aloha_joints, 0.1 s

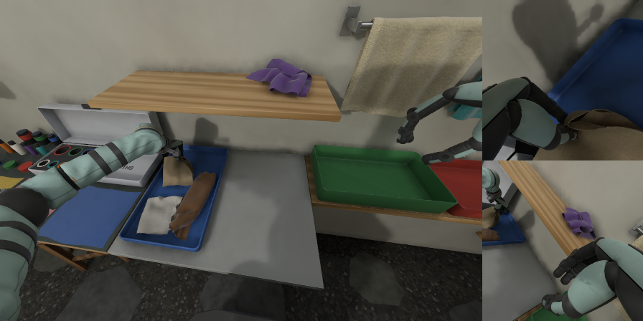R joints 62 94 -6 132 130 -84 64, 385 -199 382, 7 23 -97, 87 47 17, 24, tips 13 21 104, 18 58 105, 3 58 105. L joints 54 63 -45 85 71 -64 54, 626 338 58, 1 0 -100, -100 0 -1, 0, tips 11 -31 104, 14 -42 105, 6 -38 53. Torso joints 203. Base. Head 9 36. Camera 171 13 546, 69 12 -71, 15 -99 -3
[0.950, 1.105, -0.792, 1.491, 1.239, -1.121, 0.935, 0.00, 0.011, -0.031, 0.104, 0.014, -0.042, 0.105, 0.006, -0.038, 0.053, 1.078, 1.646, -0.112, 2.298, 2.274, -1.460, 1.115, 0.30, 0.013, 0.021, 0.104, 0.018, 0.058, 0.105, 0.003, 0.058, 0.105, 0.203, 0.000, 0.000, 0.000, 0.149, 0.621]

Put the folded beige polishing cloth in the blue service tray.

[1.002, 1.038, -0.811, 1.360, 1.277, -1.138, 0.870, 0.00, 0.016, -0.061, 0.089, 0.021, -0.014, 0.088, 0.006, -0.037, 0.053, 1.077, 1.646, -0.111, 2.298, 2.274, -1.460, 1.115, 0.30, 0.013, 0.021, 0.104, 0.017, 0.058, 0.105, 0.003, 0.058, 0.105, 0.203, 0.000, 0.000, 0.000, 0.149, 0.622]
